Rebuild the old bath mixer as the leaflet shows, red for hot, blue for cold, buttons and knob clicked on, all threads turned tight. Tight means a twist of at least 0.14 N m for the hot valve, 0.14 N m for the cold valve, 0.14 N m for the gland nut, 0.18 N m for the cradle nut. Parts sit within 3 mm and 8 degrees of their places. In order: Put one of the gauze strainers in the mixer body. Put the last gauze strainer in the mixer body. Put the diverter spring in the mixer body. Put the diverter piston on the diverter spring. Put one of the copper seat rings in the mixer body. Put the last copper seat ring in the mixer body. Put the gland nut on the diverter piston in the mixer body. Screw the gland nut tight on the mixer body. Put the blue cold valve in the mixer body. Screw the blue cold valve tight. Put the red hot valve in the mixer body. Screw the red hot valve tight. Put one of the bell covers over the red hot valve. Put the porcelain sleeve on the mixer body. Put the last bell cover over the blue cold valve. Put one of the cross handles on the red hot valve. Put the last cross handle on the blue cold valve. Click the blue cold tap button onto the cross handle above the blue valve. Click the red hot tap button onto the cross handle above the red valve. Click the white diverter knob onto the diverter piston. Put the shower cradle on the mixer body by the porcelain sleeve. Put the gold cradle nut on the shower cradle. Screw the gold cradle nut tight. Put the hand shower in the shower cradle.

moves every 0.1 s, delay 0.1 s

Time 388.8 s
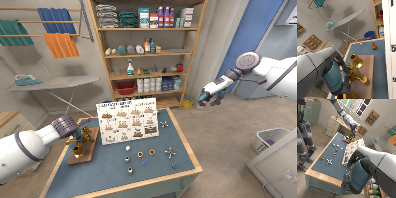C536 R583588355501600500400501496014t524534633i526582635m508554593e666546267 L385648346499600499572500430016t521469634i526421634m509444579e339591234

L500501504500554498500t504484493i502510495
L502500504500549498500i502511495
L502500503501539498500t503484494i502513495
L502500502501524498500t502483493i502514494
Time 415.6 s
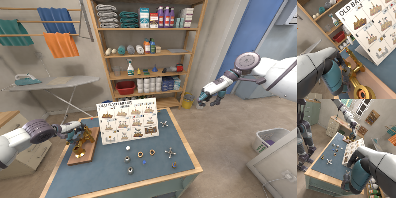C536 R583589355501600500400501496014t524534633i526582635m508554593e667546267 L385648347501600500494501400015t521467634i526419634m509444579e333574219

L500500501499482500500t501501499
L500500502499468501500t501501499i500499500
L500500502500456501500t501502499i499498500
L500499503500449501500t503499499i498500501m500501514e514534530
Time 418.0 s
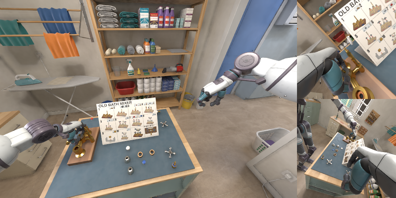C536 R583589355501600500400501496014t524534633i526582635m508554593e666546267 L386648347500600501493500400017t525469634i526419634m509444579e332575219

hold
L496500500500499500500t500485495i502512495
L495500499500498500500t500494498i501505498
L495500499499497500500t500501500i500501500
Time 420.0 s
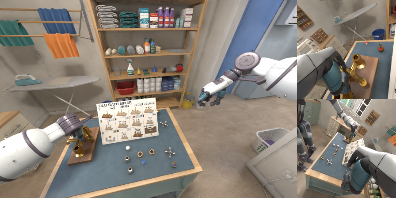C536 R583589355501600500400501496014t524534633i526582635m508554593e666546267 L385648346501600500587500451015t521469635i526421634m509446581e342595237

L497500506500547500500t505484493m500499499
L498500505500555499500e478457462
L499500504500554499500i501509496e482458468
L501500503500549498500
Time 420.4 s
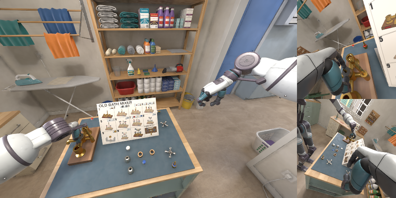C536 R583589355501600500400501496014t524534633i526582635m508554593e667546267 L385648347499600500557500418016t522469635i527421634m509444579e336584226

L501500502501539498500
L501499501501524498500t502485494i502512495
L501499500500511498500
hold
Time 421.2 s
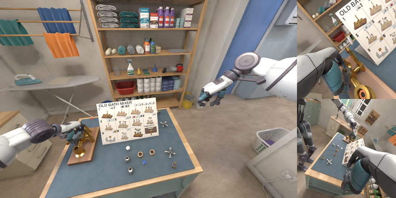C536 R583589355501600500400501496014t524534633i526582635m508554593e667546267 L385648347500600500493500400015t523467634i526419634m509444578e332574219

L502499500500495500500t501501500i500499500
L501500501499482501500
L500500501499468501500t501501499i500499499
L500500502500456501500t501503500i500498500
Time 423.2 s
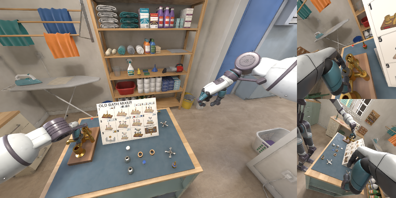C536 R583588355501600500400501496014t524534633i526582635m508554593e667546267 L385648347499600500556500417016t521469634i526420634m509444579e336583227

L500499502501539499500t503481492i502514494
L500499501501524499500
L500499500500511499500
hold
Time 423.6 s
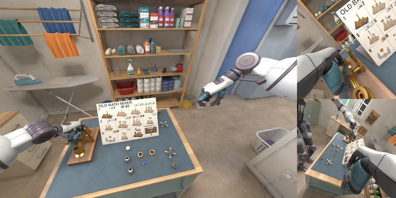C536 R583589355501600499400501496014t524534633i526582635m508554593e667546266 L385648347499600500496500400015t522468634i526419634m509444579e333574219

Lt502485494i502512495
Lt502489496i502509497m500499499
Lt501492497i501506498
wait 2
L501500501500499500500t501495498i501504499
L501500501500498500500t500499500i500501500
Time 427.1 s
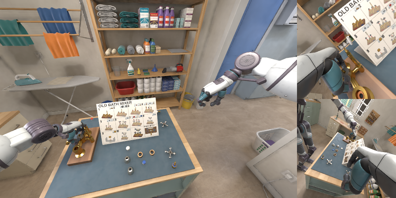C536 R583589355501600500400501496014t524534633i526582635m508554593e667546266 L386648347500600500493500400016t526468634i526419634m509445579e332574219

L495500499500497500500t500501500i500501500
L495500500500495500500i500499500
L495500500499483500500
L496500500499468500500t499501500i500499500
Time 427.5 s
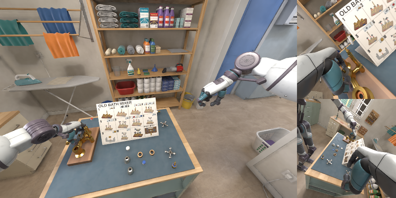C536 R583589355501600500400501496014t524534633i526582635m508554593e666546266 L385648347500600500497500400018t527470635i526418634m509445579e332574219

L498500501500456500500t499503500i499498500e508523518
L499500501500449501500t498496498i499500500m500501514
L499499502500446502500t499488495i501508498m500501511
L499499502500447502500t501480493i502514495m500500505
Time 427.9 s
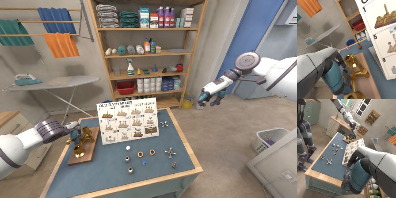C536 R583588355501600500400501496014t524534633i526582635m508554593e667546267 L384648347502600500549499413021t525472635i526416634m509445582e335582225

L498499503499462502500t503478491i503515494m500500496e519529535
L497499504499480502500
Lm500500496
Lm500500496
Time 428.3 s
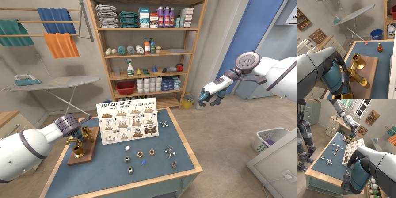C536 R583588355501600500400501496014t524534633i526582635m508554593e666546267 L384648346502600501586499450016t520470634i527422633m509446586e341594236

Lm500500496
Lt505481492i501510495m500500496
Lt505482492m500499497
L496500506499509500500i501509496
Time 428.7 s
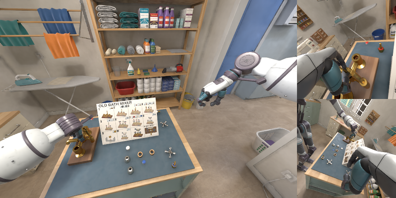C536 R583588355501600500400501496014t524534633i526582635m508554593e666546267 L385648346501600501587500451015t521469635i527421634m509446581e342594237

L497500507499529500500t505483492m500499499
L497500506500547500500m500499499
L498500505500555499500
L500500504500554499500t504484493i502509496
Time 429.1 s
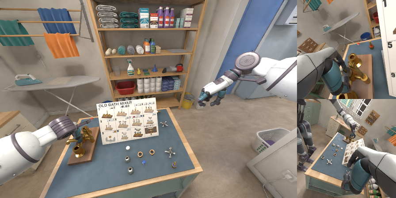C536 R583588355501600500400501496014t524534633i526582635m508554593e666546267 L385648346500600500564500424015t521469635i526421634m509444579e338587230

L501500503500549498500e488466478
L502499502501539498500i502511495
L502499501501524498500t503484493i502513495
L502499500500511499500t503483493
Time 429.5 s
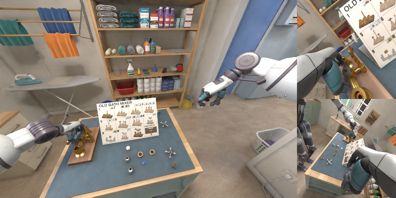C536 R583589355501600500400501496014t524534633i526582635m508554593e667546267 L385648347499600500503500400015t522467634i526419634m509444579e333575220

L501499500500503499500
hold
hold
L502499500t502486494i502512495
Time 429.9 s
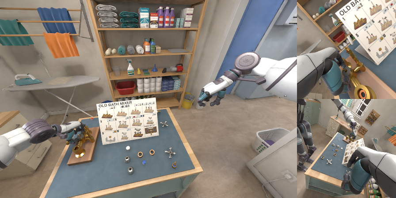C536 R583589355501600500400501496014t524534633i526582635m508554593e667546267 L385648347500600500493500400015t522467634i526419634m509444579e332573219

L503499500500498500500t501494498i501505498
Lt500501500i500500501
L503499500499495500500i500499500
L502500501499482500500
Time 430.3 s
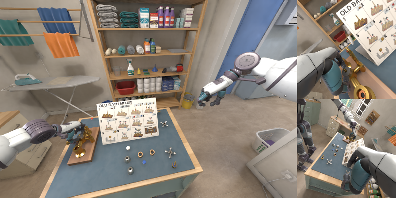C536 R583589355501600500400501496014t524534633i526582635m508554593e667546267 L385648347500600501495501400017t521468635i526418635m509444579e333574219

L501501501499468501500t501501499i500499499
L500500502500456501500t501502500i500498500
L499499503500449501500t503497498i500500501m500502514
L499500503500445502500t504488496i501507499m500502512e519539539
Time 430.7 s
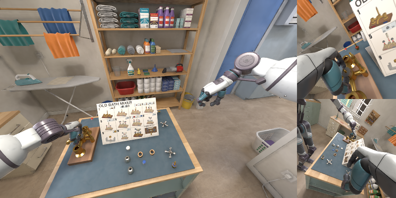C536 R583589355501600500400501496014t524534633i526582635m508554593e667546267 L385648347502600500541499409020t521471635i526417634m509444579e334580223

L498500503499447502500t504481493i502514495m500501506
L497499504499462503500t504478491i502515493m500500496
L497499505499480502500m500500496
L497499505499493502500m500500496
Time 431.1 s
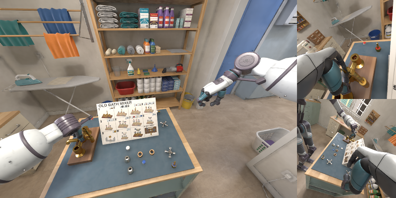C536 R583589355501600500400501496014t524534633i526582635m508554593e666546267 L385648347502600501585499448016t520470634i526421634m509446586e341593236

L496499505i502512494m500500496
hold
Lm500500496
hold
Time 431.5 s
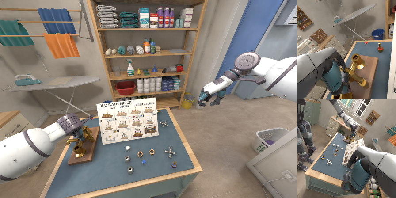C536 R583589355501600500400501496014t524534633i526582635m508554593e666546268 L385648347501600500587499450015t520469634i526420634m509446582e342595238

L496499506500508500500t506481492i502512495m500499498
L496499506500529500500
L497499506500547500500
L498500505500555500500m500499499e478458463
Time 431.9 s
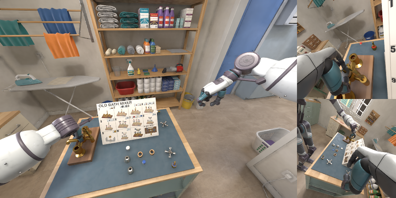C536 R583589355501600500400501496014t524534633i526582635m508554593e666546267 L385648347500600500571500430015t520469634i526420634m509445579e340592234

L499500504500554499500t505482492e482459469
L500500503500549498500i502512495
L501499502501539498500t503483493
L501499501501523498500
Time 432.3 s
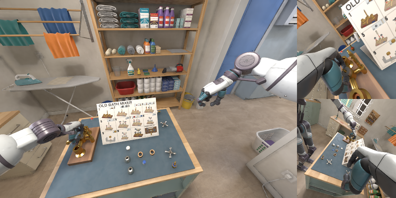C536 R583589355501600500400501496014t524534633i526582635m508554593e667546267 L385648347499600499508499400016t522468634i526419634m509444579e333577222

L501499501500510499500
L501499501500503499500
hold
hold
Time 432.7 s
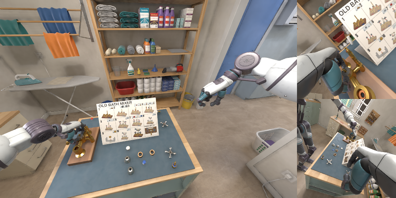C536 R583589355501600500400501496014t524534633i526582635m508554593e667546267 L385648347500600500493500400015t522467634i526419635m509444579e332574219

L501499500500499500500t502486495i502512495
L501499500500498500500t501494498i501505498
L501499500499498500500t500501500i500501500
L500499501499495500500i500499500
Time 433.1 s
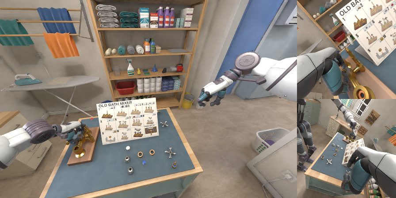C536 R583589355501600500400501496014t524534633i526582635m508554593e667546267 L385648347500600501494501400016t522468634i526418635m509444579e332574219

L500500501500482500500
L500500501500468501500t501501499i500499500
L500500502500456501500t501502500i500498500
L499499503500449501500t503497499i500501500m500501514e514534530
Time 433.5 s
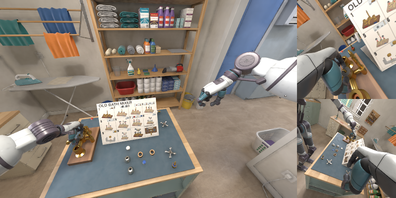C536 R583589355501600500400501496014t524534633i526582635m508554593e667546267 L385648347501600500517500401018t521469634i526417635m509444579e333577221

L498500503500445501500t504488496i501508497m500501511
L498499503499447502500t504481493i502515494m500500506
L497499504499462503500t504478491i503515493m500500496
L497499505499480503500i502513494m500500496
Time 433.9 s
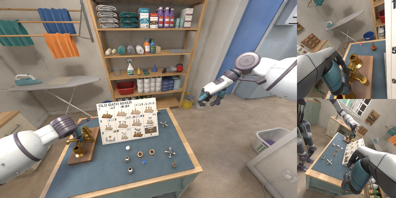C536 R583589355501600500400501496014t524534633i526582635m508554593e666546267 L385648347502600501582499443017t521471635i526421634m509445588e339591233

L497499505499493502500m500500496
L496499505m500500496
hold
Lm500500496
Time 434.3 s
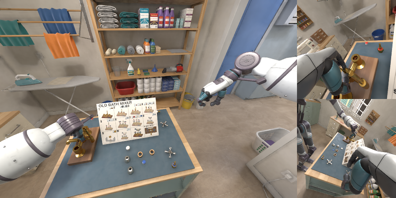C536 R583588355501600500400501496014t524534633i526582635m508554593e666546267 L385648347501600501587500451016t520470635i526421634m509445583e343595238

hold
L496500506499509500500t505481492i502512495m500499498
L497500506499529500500m500499499e485475479
L498500506500547500500m500499499e478461466
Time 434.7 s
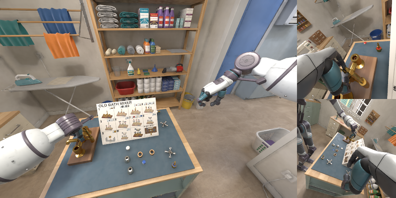C536 R583589355501600500400501496014t524534633i526582635m508554593e666546267 L385648347500600500582500443016t520469635i526421634m509445579e342595237

L498500504500555499500i502512495
L499500503500554498500t505482492
L500500502500549498500
L500500501501539498500
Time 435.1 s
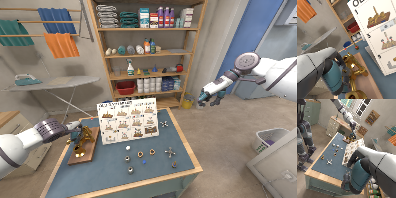C536 R583589355501600500400501496014t524534633i526582635m508554593e667546267 L386648347499600499523499403016t522469634i526420634m509444579e335580224

L500499501501523498500
L500499500500510499500
L500500500500503499500t502484493
Lt501486494i502512495
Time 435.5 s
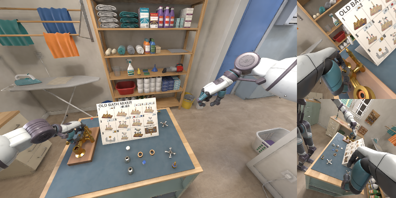C536 R583589355501600500400501496014t524534633i526582635m508554593e667546267 L385648347500600500494500400016t523468634i526419635m509444579e333574219

Lt501491496i501508497m500500499
Lt501493497i501506498
Lt501494498i501505498
Lt500497499i500503499
L501500501499499500500t500500499i500501500m500500501
L501500501499498500500t500501500i500501500
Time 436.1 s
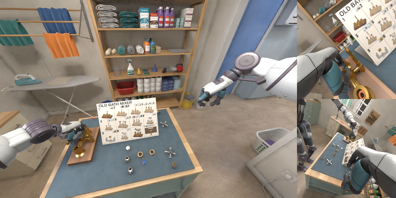C536 R583589355501600500400501496014t524534633i526582635m508554593e667546267 L385648347501600501493501400017t523468634i526418634m509444578e332574219

L500500501500496500500i500499500
L500500501500485501500t500501500
L499500501499471501500t501502500i500498500
L499500502500458501500t501504500i500497500e508522518
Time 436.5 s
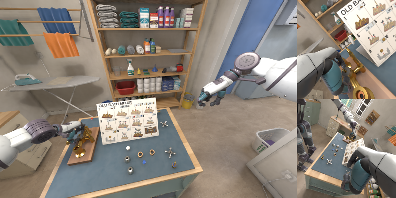C536 R583589355501600500400501496014t524534633i526582635m508554593e667546267 L385648347501600500502500400019t522470635i526417635m509444579e333575220

L499499502500450501500t502500499i500500501m500501507
L499499503500446501500t502498498i500504500m500502514
L499500502499446502500t502498498
L498499503499458502500t502497498i500500499
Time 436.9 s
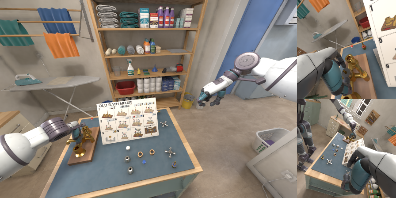C536 R583589355501600500400501496014t524534633i526582635m508554593e667546267 L385648348502600500562499421021t522473635i526416635m509446585e337586229

L498499504499477502500t502492497i501503498m500499500e513517525
L497499503499491502500t502485495i502508496m500500496
Lt502479492i502515494
Li502512495m500500496
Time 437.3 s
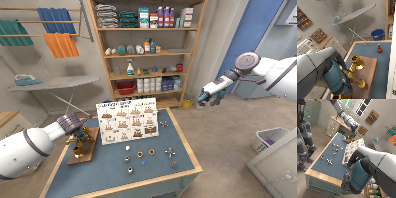C536 R583589355501600500400501496014t524534633i526582635m508554593e666546267 L385648347501600501587499451018t524472634i527421633m509446591e342595238

Lm500500496
Lm500500496
L494500503500506500500m500500496
L495500503500526500500m500500496
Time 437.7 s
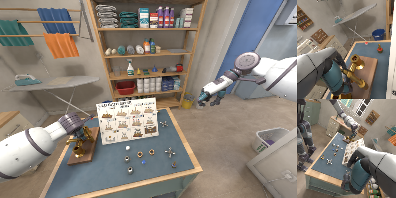C536 R583589355501600500400501496014t524534633i526582635m508554593e666546267 L385648347500600500587500451017t525471635i527421634m509446585e343595239

L496501502500545500500
L496501501500554499500m500500497
L496501500500554498500
L497501500500550498500m500499498e485462473
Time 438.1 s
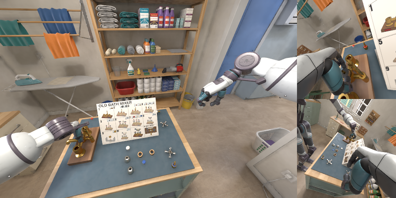C536 R583589355501600500400501496014t524534633i526582635m508554593e666546267 L386648348499600500552500414016t526470635i527420634m509446581e336585228

L497500500500542498500
L496500500501527498500
L496500500501513498500
L496500500500504499500
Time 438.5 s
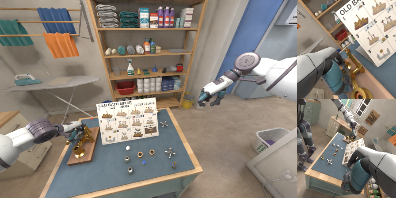C536 R583589355501600500400501496014t524534633i526582635m508554593e666546267 L386648347499600500497500400016t527469634i526419634m509445579e332574220

hold
hold
L499500500500500500500
hold
